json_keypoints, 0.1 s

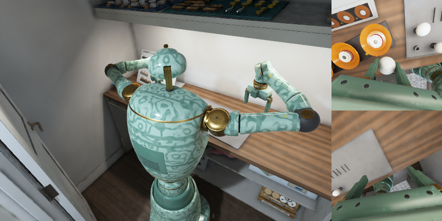R 370 -336 1087, -2 0 -100, -39 -92 1, 110. L 430 344 989, -1 -1 -100, -54 -84 1, 43. Base. Camera -541 -443 1772, 62 48 -63, 54 -83 -10
{"right": {"points": [372.6, -335.4, 1207.0, 395.8, -275.7, 1086.5, 344.9, -395.4, 1087.6]}, "left": {"points": [430.5, 345.5, 1108.6, 412.8, 317.6, 989.1, 446.6, 370.4, 988.2]}, "base": [0.0, 0.0, 0.000]}

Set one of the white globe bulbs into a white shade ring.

{"right": {"points": [372.4, -335.2, 1207.2, 395.6, -275.6, 1086.6, 344.8, -395.2, 1087.8]}, "left": {"points": [443.9, 390.6, 1108.6, 431.4, 363.2, 989.0, 454.4, 415.5, 988.3]}, "base": [0.0, 0.2, 0.000]}
